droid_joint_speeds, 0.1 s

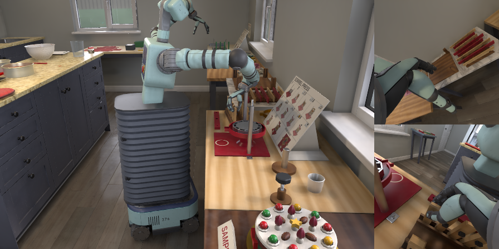R joints 94 56 -101 96 -103 121 29, 395 -262 96, -7 -42 -91, -99 16 0, 13, tips 13 25 104, 18 50 105, 4 51 105. L joints -9 100 64 110 138 -116 66, 378 415 429, 0 0 -100, -100 0 0, 81, tips 13 10 103, 18 -89 104, 3 -90 105. Torso joints 203. Base. Camera -134 -1648 629, 18 91 -39, 98 -20 -2

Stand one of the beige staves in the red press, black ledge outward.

[0.00, 0.00, 0.00, 0.00, 0.00, 0.00, 0.00, 0.94, 0.000, 0.012, 0.000, 0.000, -0.014, 0.001, 0.000, -0.014, 0.000, 0.00, 0.00, 0.00, 0.00, 0.00, 0.00, 0.00, 0.00, 0.000, 0.000, 0.000, 0.000, 0.000, 0.000, 0.000, 0.000, 0.000, 0.000, 0.000, 0.000, 0.00]
